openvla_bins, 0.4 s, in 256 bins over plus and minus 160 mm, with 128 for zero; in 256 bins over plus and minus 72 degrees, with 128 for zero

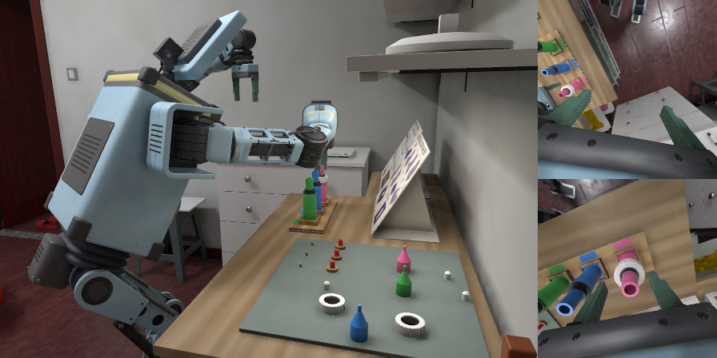R 187 -37 1486, 3 97 24, 40 -23 88, 66. L -86 -302 1532, 3 97 24, -60 -17 78, 110. Base. Camera 476, -3 -97 -24

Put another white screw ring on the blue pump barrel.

122 114 67 128 125 127 153 128 128 128 128 128 128 255 128 128 128
